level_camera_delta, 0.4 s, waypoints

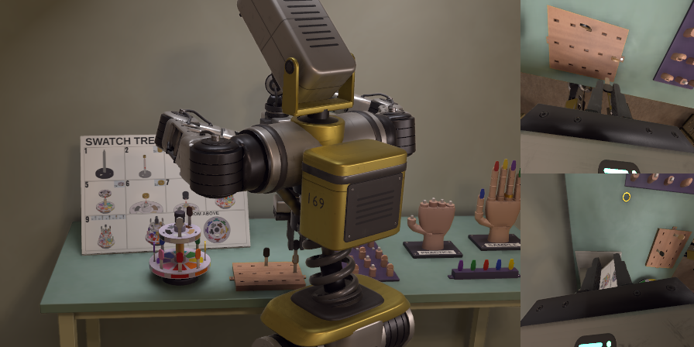R 58 542 1810, 0 100 0, 41 0 -91, 24. L 104 664 1515, 0 100 6, 99 0 12, 16. Base. Camera 774, 1 31 95, 100 -3 0

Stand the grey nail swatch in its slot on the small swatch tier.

R500500500 L369412526499470501498 B500500500
